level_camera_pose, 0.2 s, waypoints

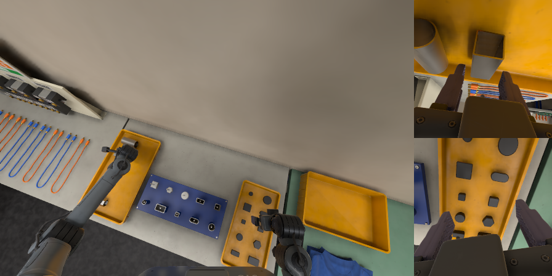R 250 769 -76, 0 100 0, 100 0 0, 94. L -482 880 242, -58 79 20, -32 0 -95, 52. Base. Head 0 69. Camera 941, 0 93 36, 100 0 0
R562692231500600500600500500094 L379720310442579520468500405052 B500500500 E500500

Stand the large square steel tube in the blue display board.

L379723310442579520468500405052
